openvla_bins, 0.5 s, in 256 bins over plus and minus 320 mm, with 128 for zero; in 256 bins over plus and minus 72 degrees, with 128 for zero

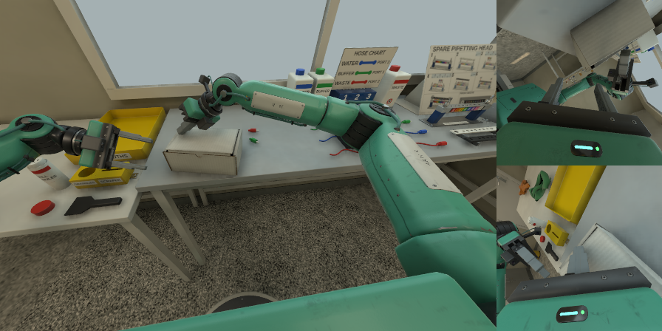R -214 -114 535, -78 42 46, 48 -8 87, 0. L -279 -32 444, 93 19 30, 17 -98 9, 63. Base. Head -8 44. Camera 395, 0 -72 -70

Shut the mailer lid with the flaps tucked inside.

128 130 129 131 128 129 1 123 126 126 128 128 128 146 128 128 128 128 128
